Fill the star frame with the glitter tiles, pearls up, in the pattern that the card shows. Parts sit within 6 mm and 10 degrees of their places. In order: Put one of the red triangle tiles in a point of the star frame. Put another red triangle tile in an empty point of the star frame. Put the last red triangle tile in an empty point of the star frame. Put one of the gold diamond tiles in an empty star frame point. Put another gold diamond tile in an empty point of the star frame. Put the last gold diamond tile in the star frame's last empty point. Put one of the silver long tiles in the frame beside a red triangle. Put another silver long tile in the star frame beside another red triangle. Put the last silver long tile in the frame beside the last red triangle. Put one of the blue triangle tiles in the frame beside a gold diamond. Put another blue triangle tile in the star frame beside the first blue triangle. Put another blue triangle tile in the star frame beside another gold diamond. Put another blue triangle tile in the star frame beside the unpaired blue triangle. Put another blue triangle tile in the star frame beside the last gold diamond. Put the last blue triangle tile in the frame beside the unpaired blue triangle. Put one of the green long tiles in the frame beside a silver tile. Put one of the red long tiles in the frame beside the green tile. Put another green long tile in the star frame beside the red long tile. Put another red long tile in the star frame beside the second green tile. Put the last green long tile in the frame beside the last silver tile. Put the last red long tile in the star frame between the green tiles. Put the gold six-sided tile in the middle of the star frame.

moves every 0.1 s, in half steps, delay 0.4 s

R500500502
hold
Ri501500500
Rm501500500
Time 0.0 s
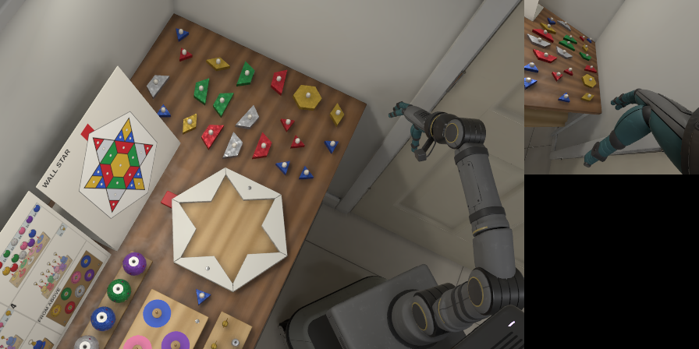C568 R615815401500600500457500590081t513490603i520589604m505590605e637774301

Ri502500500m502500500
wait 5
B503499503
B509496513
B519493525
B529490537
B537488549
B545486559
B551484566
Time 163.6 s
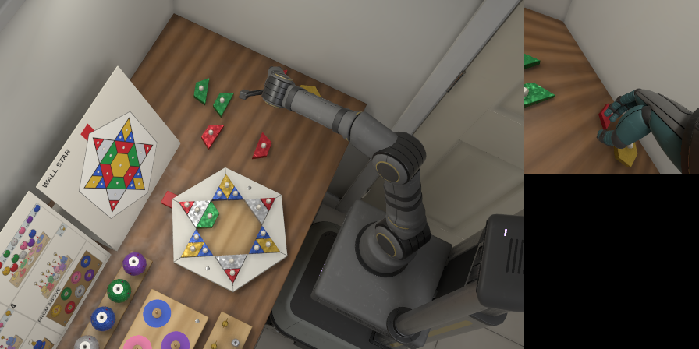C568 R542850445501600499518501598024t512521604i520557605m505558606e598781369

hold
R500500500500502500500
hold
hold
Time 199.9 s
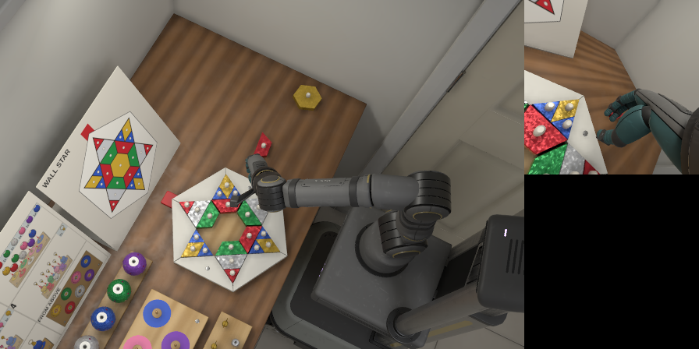C568 R530847384501600502491498600025t513521605i520558605m506558605e608775347

R511520544500514500500
R505512521
hold
hold
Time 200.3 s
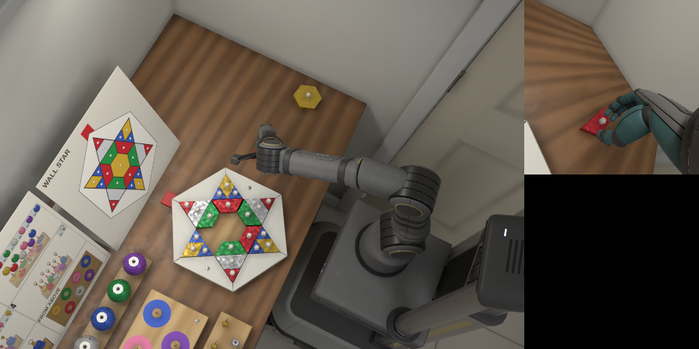C568 R535852404500600500514500599025t513521605i520558605m506558605e602776350

hold
hold
hold
hold
R498500498
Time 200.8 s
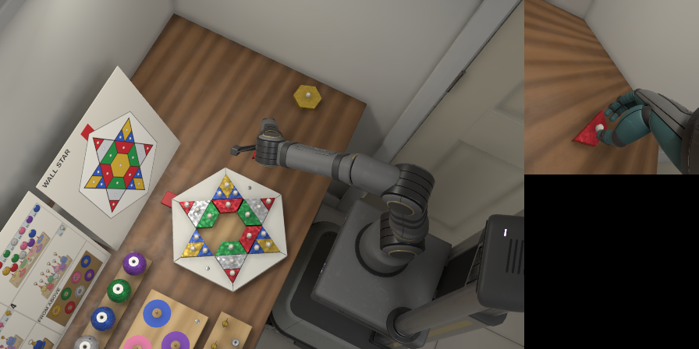C568 R536854408500600500518500598025t513521605i520558605m506558605e599777351

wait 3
R501510504t500503500i500498500m500498500
R501522504500502500500t500505500i500496500m500495500
R501526504t500505500i500496500
R500520502t500505500i500495500m500495500
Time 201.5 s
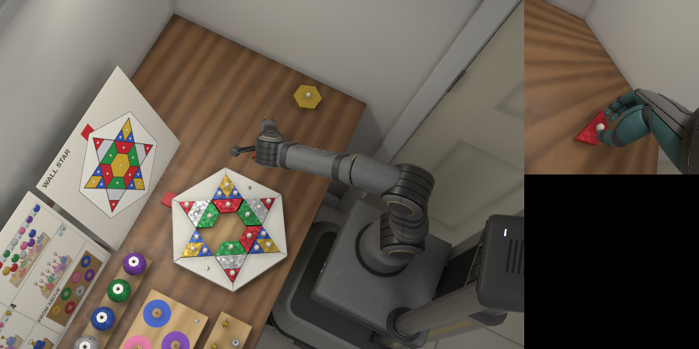C568 R536854408500600500518500598025t513521605i520558605m506558605e600777351

R500512502t500504500i500495500m500495500
Rt500504500i500495500m500495500
Rt500504500i500495500m500495500
Ri500495500m500499500
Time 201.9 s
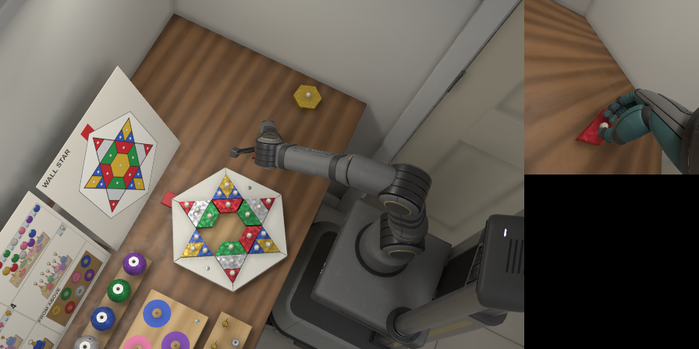C568 R536857408500600500519500598016t513525605i520554605m506554605e598777351

Rt500499500i500495500
Ri500495500
Rt500504499i499499500m500497499
Rt500509498i499499499m499496499
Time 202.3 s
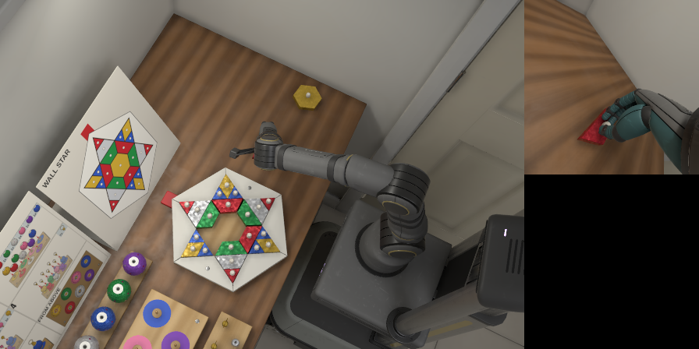C568 R536858408500600500519500598008t513529605i520548605m506549606e597777351

Rt501513496i499497498m499494498
Rm499493497
hold
R500498500t499506498i499499499m500493497
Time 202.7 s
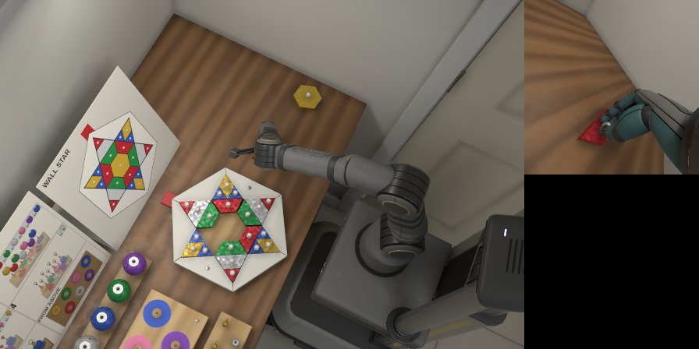C568 R536859408500600500519500598005t513529605i520544606m506549605e597777351

R500490500
R500482500
R500468502i500499500
R500458500
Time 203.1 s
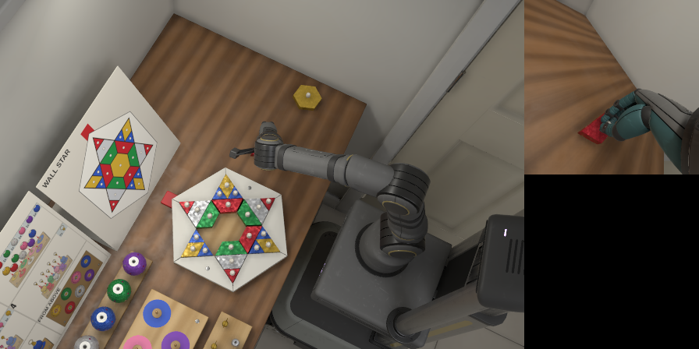C568 R536858408500600500519500598002t514532604i520543604m505549606e597777351

R495452491500496500500
R489454478500488500500
R474464450500476500500
R459474422500462500500
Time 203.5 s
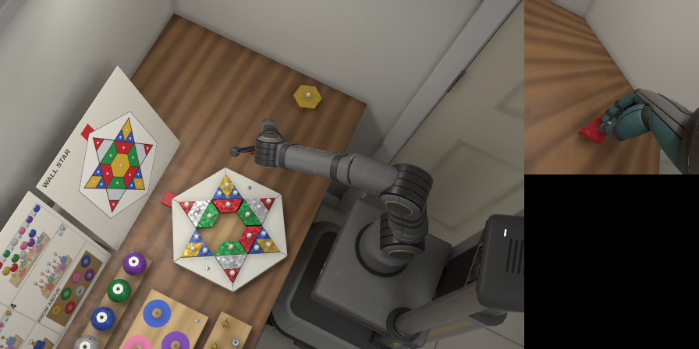C568 R536856408500600500519500598002t514531604i519543604m505549606e599777351

R445484390500448500500
R435490371500438500500
R429494358500432498500t498506498i499500500
R425500354498430498500t498507498
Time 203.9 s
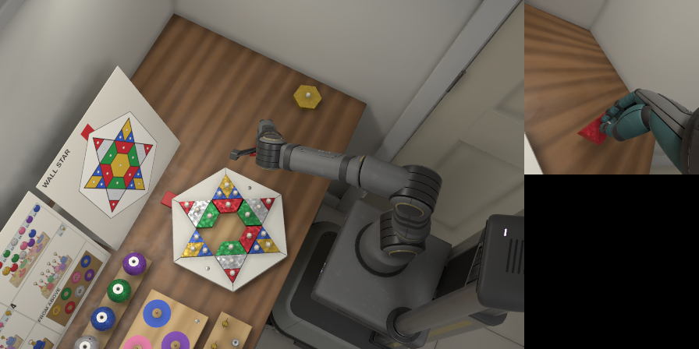C568 R533847402500600500509500600002t514531604i520543604m505549606e603776350

R425504354498432498500t498509497i500499499m500492496
R427506358498432500500t498510497i500498499
R435508373498440500500
R447508393498448500500i500499500
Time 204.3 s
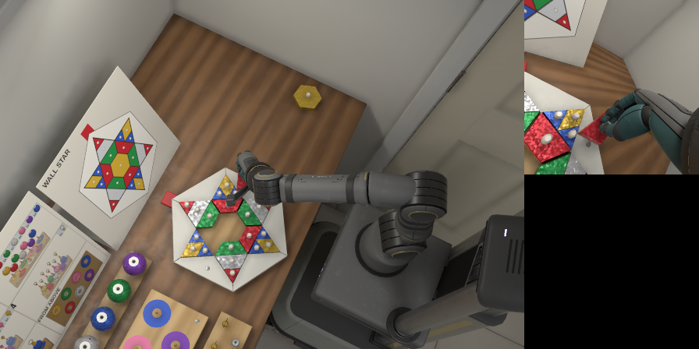C568 R522845378501600501470499595003t513531604i519543604m505549606e607775347

R463508425498464500500
R475506455498478500500
R488504480500490502500
R495500495500496502500
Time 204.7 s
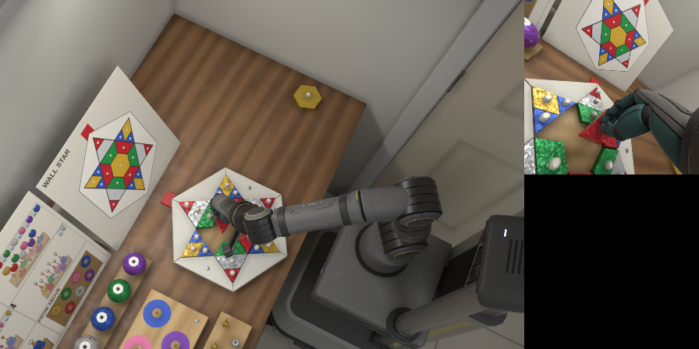C568 R509846353502600501435500576002t513531604i519543604m506549606e603776344

hold
hold
hold
R502500502
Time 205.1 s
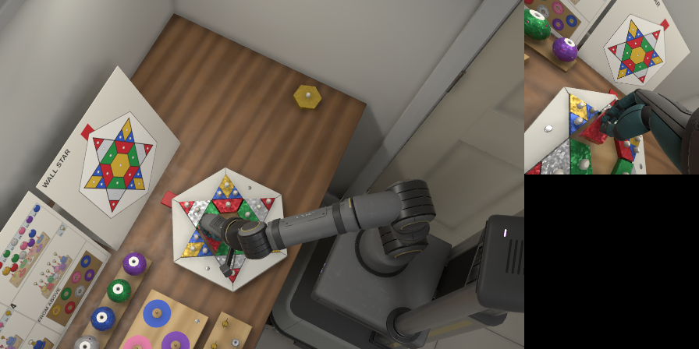C568 R505847344502600501425500566002t513531604i520543604m506549606e599777343

hold
R502506502502500500500
R500514504507502505500
R500524504509504505500i500501500m499491496
R502528502
R502526502e493502489
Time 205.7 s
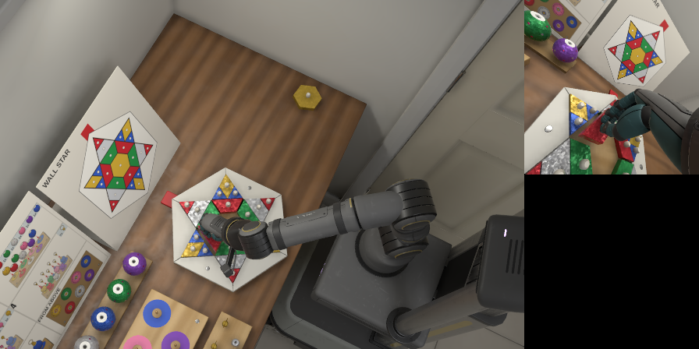C568 R505847344501600501425500566002t513531604i520543604m506549606e600776343

R502524502
R500520500
R500518502
R498512502
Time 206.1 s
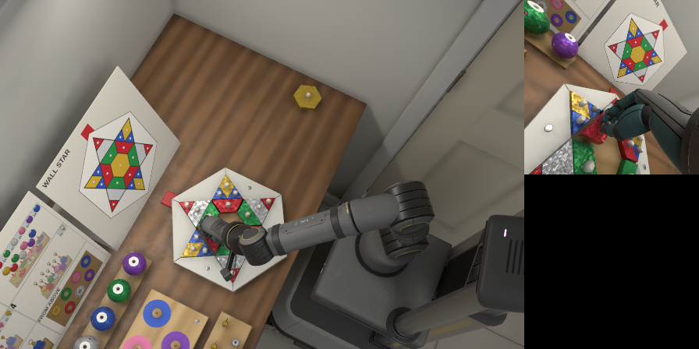C568 R505852344499600505426495567002t513532604i520544604m505549606e599777342

R496508500
R496506500
hold
R498502500
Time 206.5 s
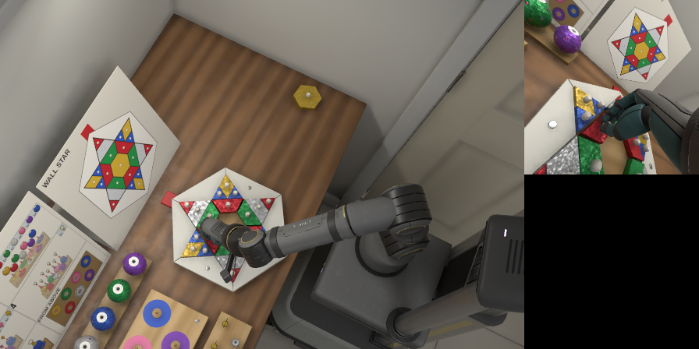C568 R505855344499600505426495567002t513532604i520544604m505549606e597777341

R500502500
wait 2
Rt499507498m500493497
Rt500502499m500497499
R500500502t500499500m500501500
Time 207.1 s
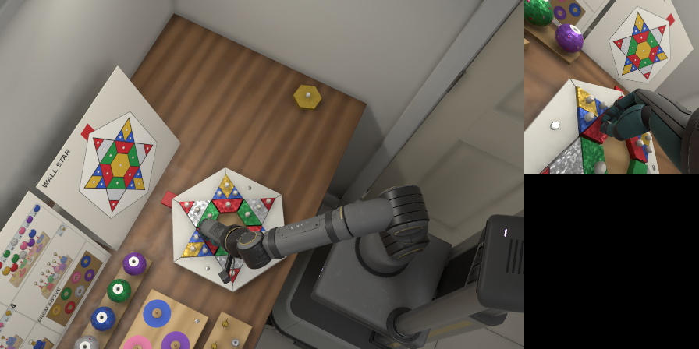C568 R504856344499600506426495567002t513532604i520544604m505550606e596778340

Rt500499500i500502500m500501500
Rt500498500i500503500m500502500
R500498502t500498500i500504500m500502500
R500494502t500494500i500507501m500505500
R500488502t500491500i500510501m500507499
R500478502t500493500i500509501m500505499
R502470502
R505464509
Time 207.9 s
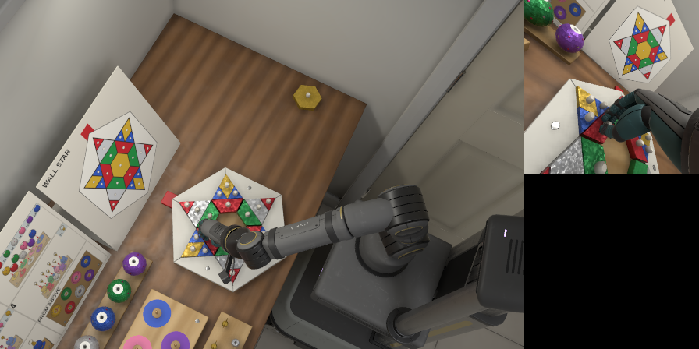C568 R504857344499600505426495567008t513529604i520546604m505552606e596778340

R513464522
R527470546i500501500
R544478570
R559486596498502500500
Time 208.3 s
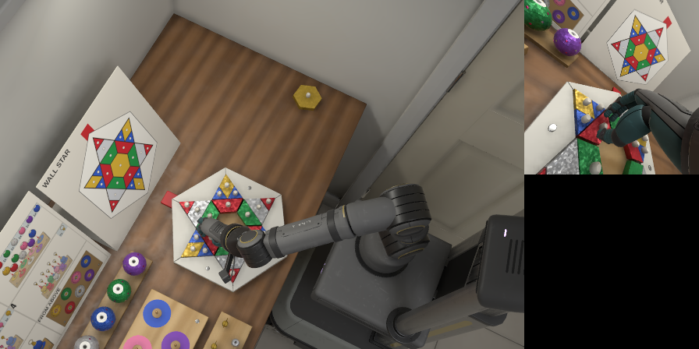C568 R504853344499600505426495567023t513522605i520557605m506558605e598777341

R571492614
R577494624498504500500
R579496627
R579498629498502498500
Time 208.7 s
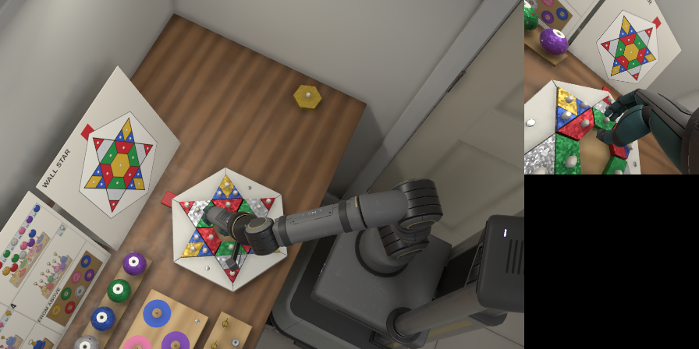C568 R509848351498600505426495567025t513521604i520558605m506558605e604775344

R579498629498502498500
R579500629
R579500629498504500500e540506517
R579500629
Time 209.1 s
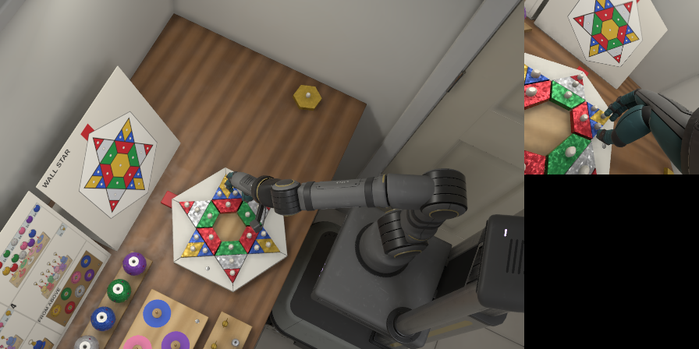C568 R522846373498600504427496568025t513521604i520558605m506558605e618774348

R579500629498504498500
R579504629
R579510627498502498500
R579516627498502500500e497506542
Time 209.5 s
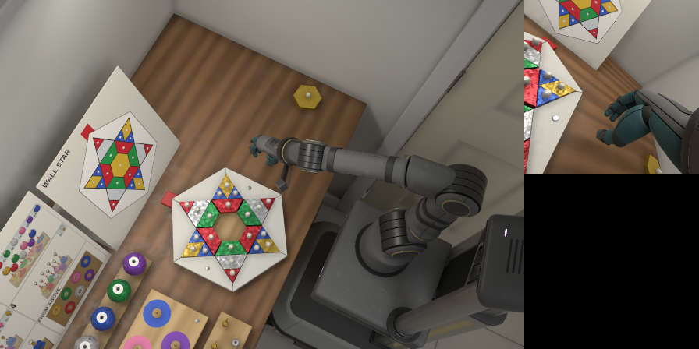C568 R537846396499600503428497569025t513521604i520558605m506558605e627775351

R577520624e503512555
R569526613500502500500e512518564
R559530596e516522563
R542528568500502498500e516520548
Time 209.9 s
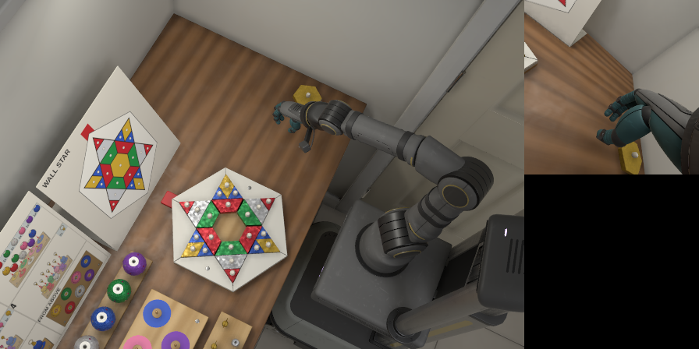C568 R551847420499600501429499570025t513521604i520558605m506558605e629776355

R527522542
R512512520
hold
hold
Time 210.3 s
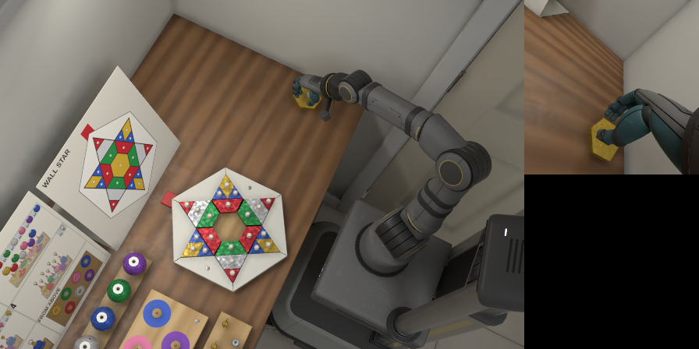C568 R564851440499600500430499571025t513521604i520558605m506558605e631779366

hold
R498510502t500503500i500497500m500498500
R496520501500502498500t500505500i500495500m500495500
R496524501i500495500
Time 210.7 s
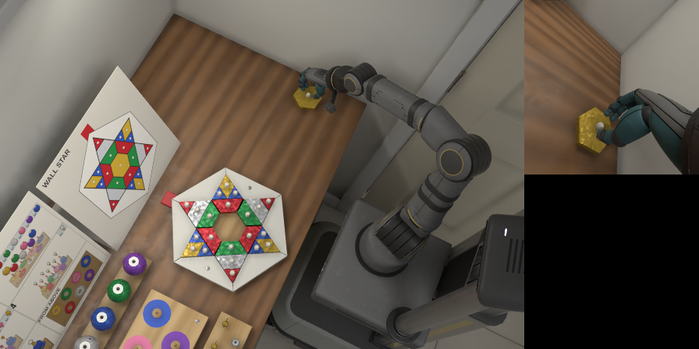C568 R567854446500600500430500571025t513521604i520558605m506558605e632781371

R498520500t500504500i500494500m500495500
R498512500t500504500i500494500m500495500
Rt500504500i500494500m500495500
Rt500504500i500494500m500495500
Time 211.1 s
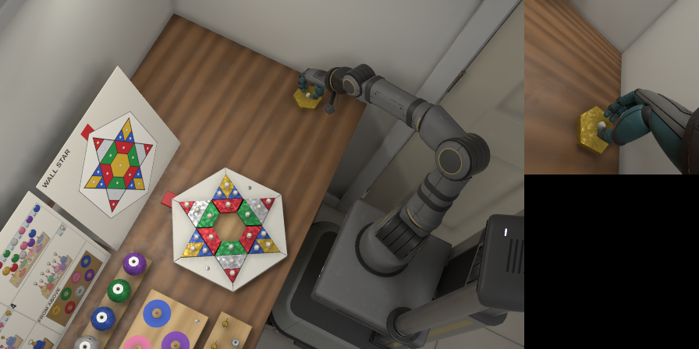C568 R567856446500600500430500572018t513524605i520555606m506555605e632781371

Rt500505500i500494500m500495500
Rt500501500i500498500m500499500
R500500500t500505498i499497498m500498499
Rt501510496i499496497m499497497
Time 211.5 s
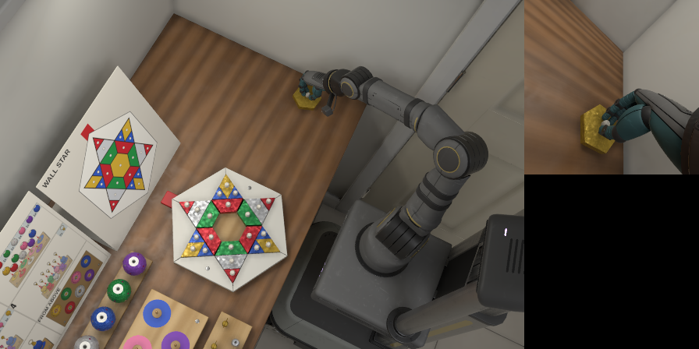C568 R567859446500600500431500572008t513528605i520548606m506550605e631781372

Rt501512495i499495497m499496497
Rt501511496
Rm500495498
Rm500494498
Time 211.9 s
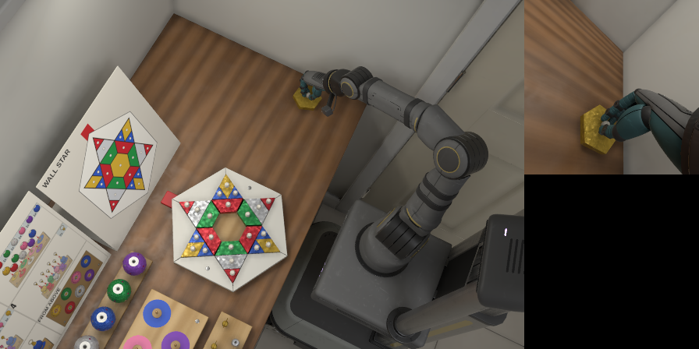C568 R567859446500600500431500572005t513529605i520546606m506548605e631781372

Ri498495499
R500492500
R500480500
R500466500
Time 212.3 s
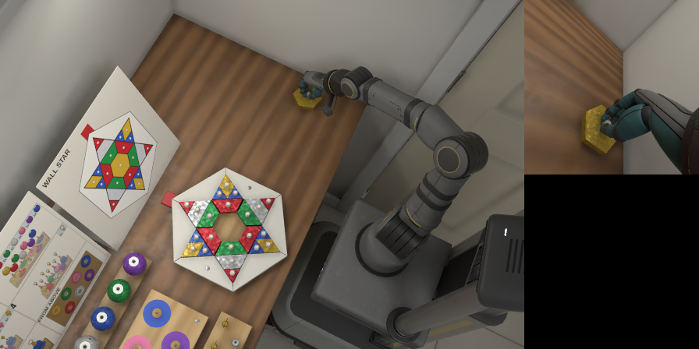C568 R567859446500600500431500572003t513531604i520545605m505549605e631781372

R498456500
R495454493
R488456480502498500500
R473464454502496502500
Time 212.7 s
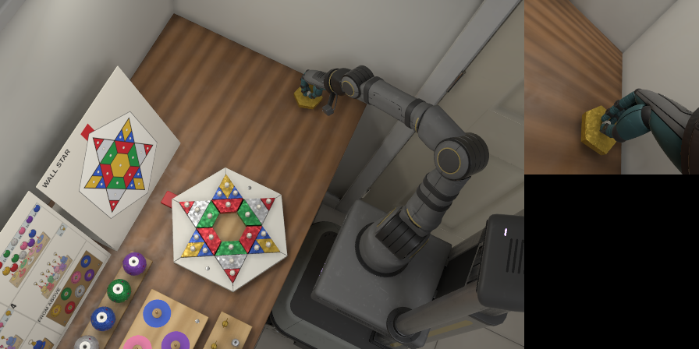C568 R567856446500600500431500572003t513531604i520545606m505548605e631781372

R461474429500494502500
R446484403500494500500
R436490385500492500500
R429496372500490500500t500509498e515496460
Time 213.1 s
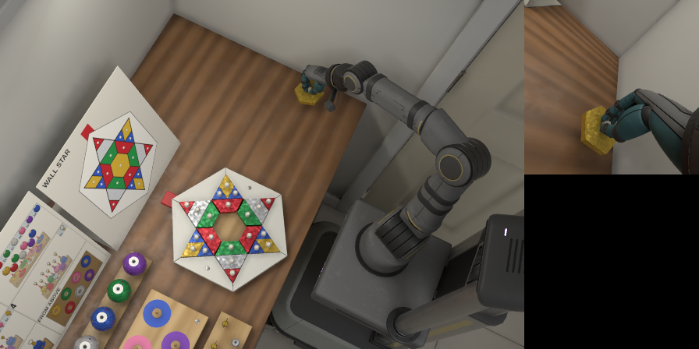C568 R566848444500600501430500572003t513531604i520545606m505548605e631779368

R426496368498490502500e520500470
R426496366498490502500e513500475
R426498366500490502500e501498478
R426498366500490502500e492496483
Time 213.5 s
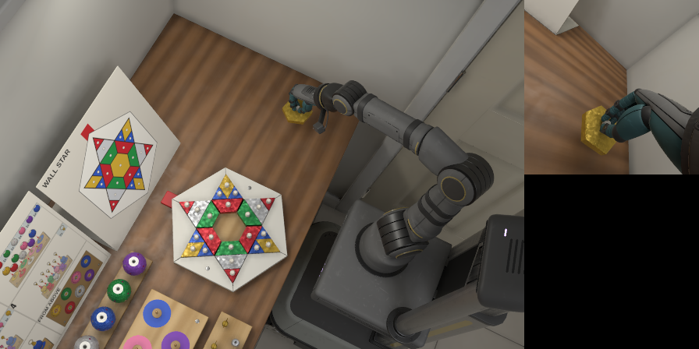C568 R556845425500600501427499569003t513531604i520545606m505548605e630776357

R426500368500490502500e481494488
R424502368500490502500e473494491
R426504368500490502500
R428506368498490502500
